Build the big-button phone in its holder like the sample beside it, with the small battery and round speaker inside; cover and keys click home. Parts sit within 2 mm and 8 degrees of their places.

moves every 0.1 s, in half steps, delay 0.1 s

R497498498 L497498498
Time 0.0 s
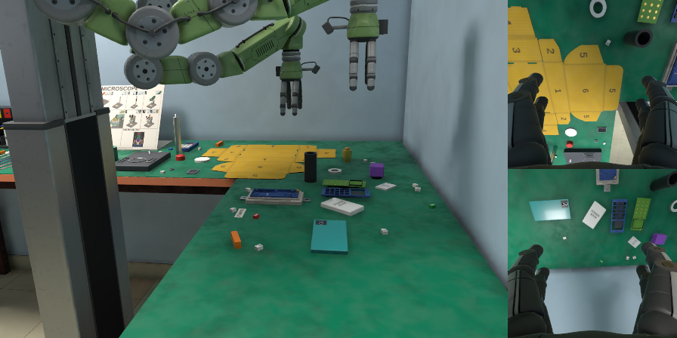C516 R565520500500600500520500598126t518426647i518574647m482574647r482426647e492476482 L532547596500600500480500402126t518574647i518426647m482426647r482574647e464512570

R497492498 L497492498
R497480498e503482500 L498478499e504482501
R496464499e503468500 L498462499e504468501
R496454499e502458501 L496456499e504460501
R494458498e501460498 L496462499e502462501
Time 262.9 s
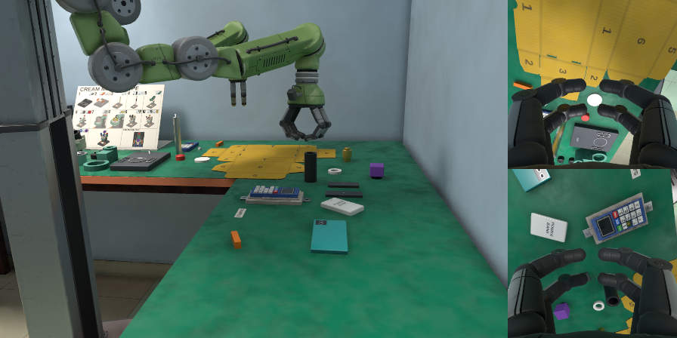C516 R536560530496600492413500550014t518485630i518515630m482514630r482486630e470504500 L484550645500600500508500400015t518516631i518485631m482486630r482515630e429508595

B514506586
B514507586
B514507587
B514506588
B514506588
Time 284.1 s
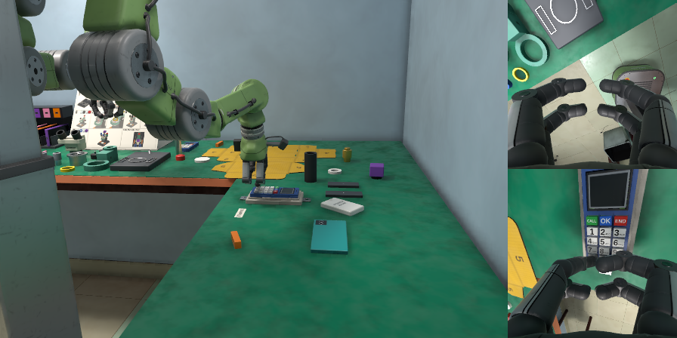C516 R503589529505596527484528405000t500499647i518511608m482511608r482489608e470528442 L385550588500600500576500435015t518516631i518485631m482486630r482515630e382508515

R519486496e507484507 Le500502500
R521494495
R511506495
R501518494
R498530494
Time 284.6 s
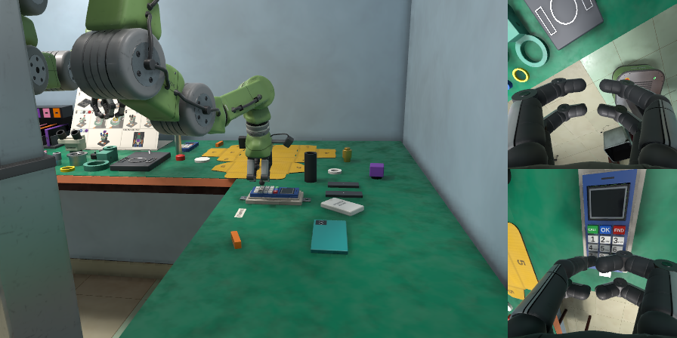C516 R506588529504597525484526405000t500500647i518511608m482511608r482489608e471526443 L385550589500600500576500435015t518516631i518485631m482486630r482515630e382509514

R496536491
R496538488t501498501
R498524490
R498498494
R499486488t501499501
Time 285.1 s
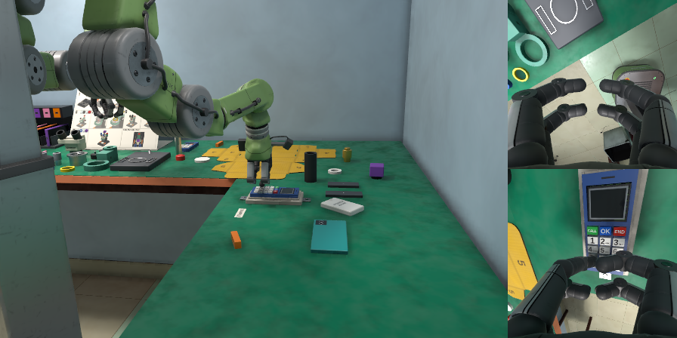C516 R506589529505596527484528405000t500500646i518511608m482511608r482489608e471526443 L385550588500600500576500435015t518516631i518485631m482486630r482515630e382509515

R497484475
R494494470t500501500
R494506480
R497518492
R498532494
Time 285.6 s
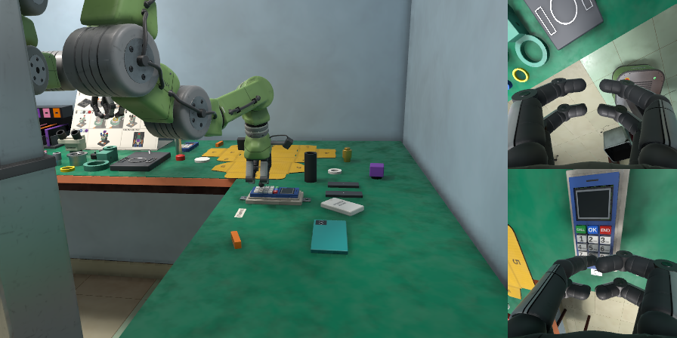C516 R506588524504597526484526405000t501500647i518511608m482511608r482489608e469526439 L385550588500600500576500435015t518516631i518485631m482486630r482515630e382509514

R497536492
R498536490
R498524490t500497502
R498498494t500496502
R498486490t500497502
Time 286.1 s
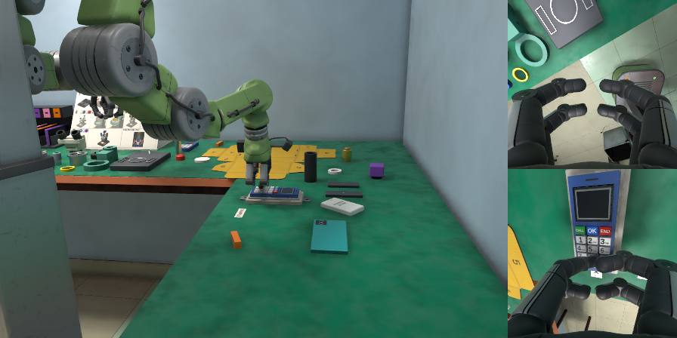C516 R506589525505596527484527405000t500501646i518511608m482511608r482489608e469527439 L385550588500600500576500435015t518516631i518485631m482486630r482515630e382509515

R497488478
R497494471t500501500
R495504479
R498518490
R498534494
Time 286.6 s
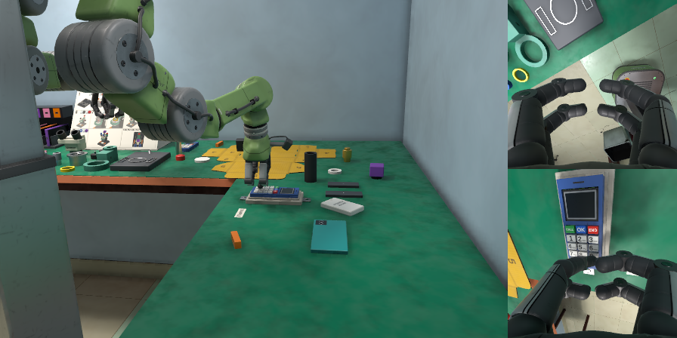C516 R505588520504597526484526405000t500499647i518511608m482511608r482489608e468527435 L385550589500600500576500435015t518516631i518485631m482486630r482515630e382509514

R497536492
R498538490
R498524490t501498501
R500498493
R508486497t501499501
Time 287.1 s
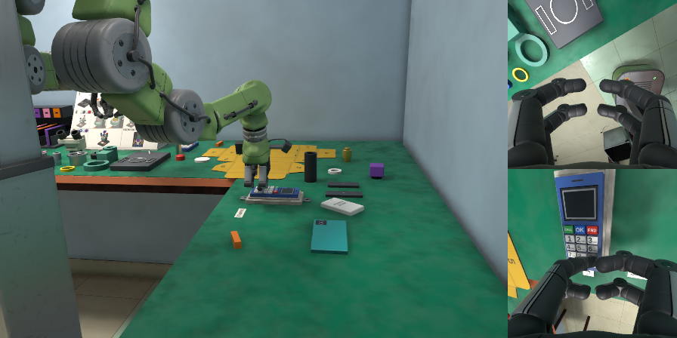C516 R505589520505596527484528405000t500500646i518511608m482511608r482489608e468528435 L385550588500600500576500435015t518516631i518485631m482486630r482515630e382509515

R522484500
R522492497t500501500
R511506495
R501520494
R497532492
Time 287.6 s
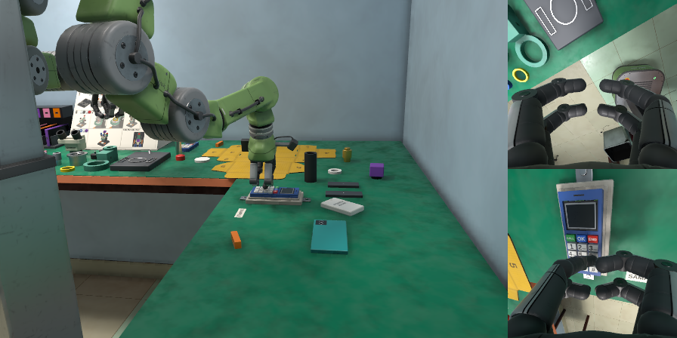C516 R508588520504597525484526405000t501500647i518511608m482511608r482489608e469527436 L385550589500600500576500435015t518516631i518485631m482486630r482515630e382509514

R495536489
R495538489
R494524492
R497498495t500498502
R499486498
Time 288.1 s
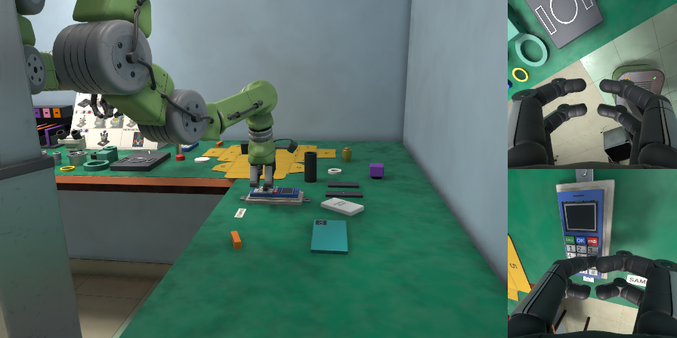C516 R509589520505596527484528405000t500501646i518511608m482511608r482489608e469528436 L385550588500600500576500435015t518516631i518485631m482486630r482515630e382509515

R501486502
R499490498t500501500
hold
Rt500501499
hold
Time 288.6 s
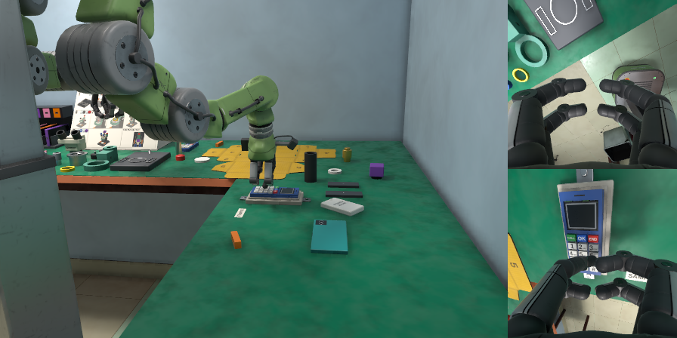C516 R508587520504597525484526405000t500500647i518511608m482511608r482489608e469527436 L385550589500600500576500435015t518516631i518485631m482486630r482515630e382509514

hold
R502500499
R502500499
hold
hold
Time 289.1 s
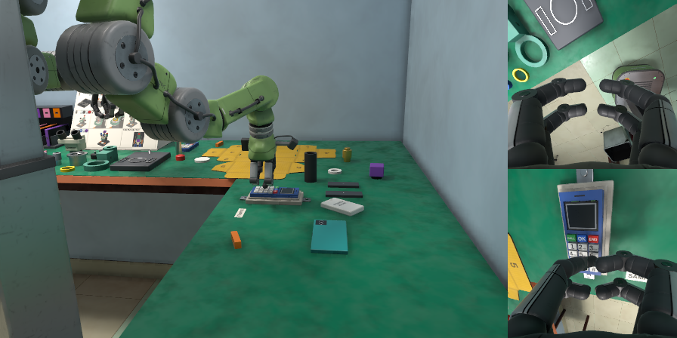C516 R509587520504597525484526405000t500500646i518511608m482511608r482489608e469527436 L385550589500600500576500435015t518516631i518485631m482486630r482515630e382509514

R503498515
R505500528
R503506522
R500514507
R497526495
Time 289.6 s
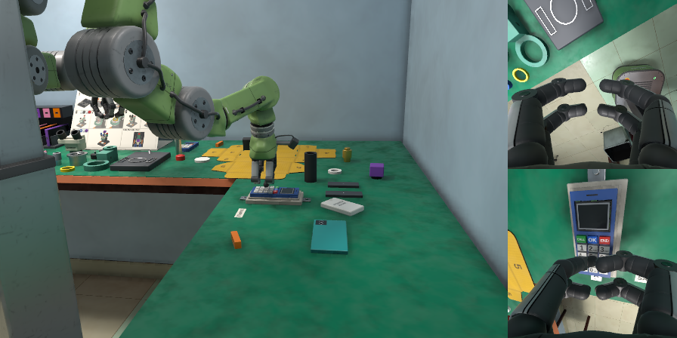C516 R509588524504597525484525405000t500500646i518511608m482511608r482489608e471527440 L386550589500600500576500435015t518516631i518485631m482486630r482515630e382509514

R495534489
R495538486t500498501
R496534488
R497512492
R499490498t500499502
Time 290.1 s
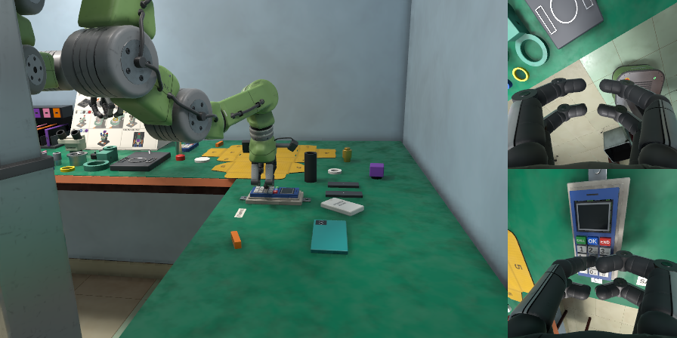C516 R509589524505596527484528405000t500500646i518511608m482511608r482489608e470528440 L385550588500600500576500435015t518516631i518485631m482486630r482515630e382509515

R503484515
R506488530t500501500
R502500520
R499510506
R498526494
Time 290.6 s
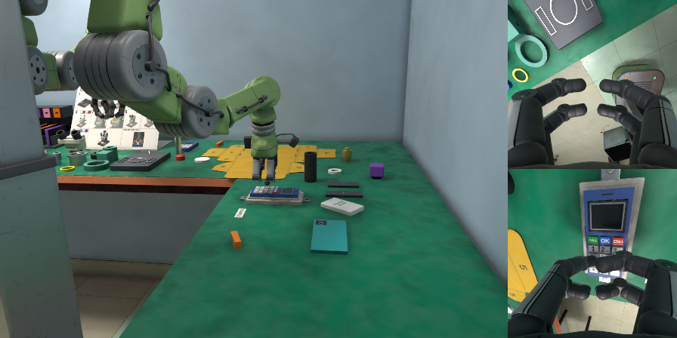C516 R510588528504597525484525405000t500500647i518511608m482511608r482489608e472527444 L385550589500600500576500435015t518516631i518485631m482486630r482515630e382509514

R498534490
R496538488
R496534488
R497512492t501499501
R502488496
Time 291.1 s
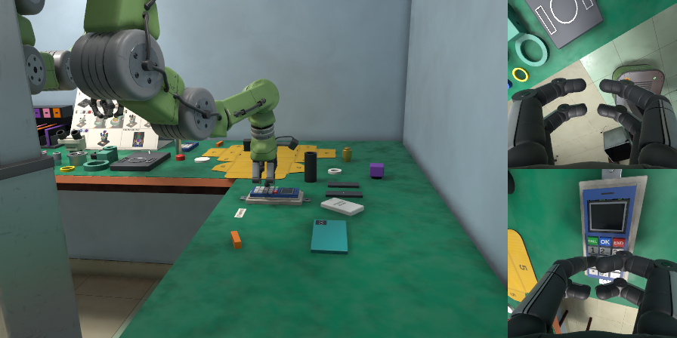C516 R510589528505596527484528405000t500500646i518511608m482511608r482489608e472528443 L385550588500600500576500435015t518516631i518485631m482486630r482515630e382509515

R513486498
R524488496t500501500
R516500491
R505510494
R498526494
